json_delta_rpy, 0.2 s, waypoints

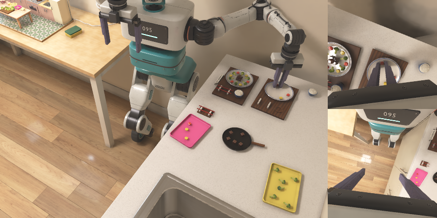R 373 4 278, 0 0 -100, 0 100 0, 128. L 62 619 28, -1 0 -100, -36 93 0, 17. Base. Camera 1239 559 991, -63 -27 -73, -40 92 0

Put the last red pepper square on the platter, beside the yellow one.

{"right": {"position": {"x": 0.1, "y": 0.0, "z": 0.0}}, "left": {"position": {"x": 0.9, "y": -0.7, "z": 9.2}, "rotation": {"roll": 0.0, "pitch": 0.0, "yaw": -0.2}, "grip": 0.22}, "base": {"forward": 0.2, "left": -0.1, "turn_left": 0.0}}
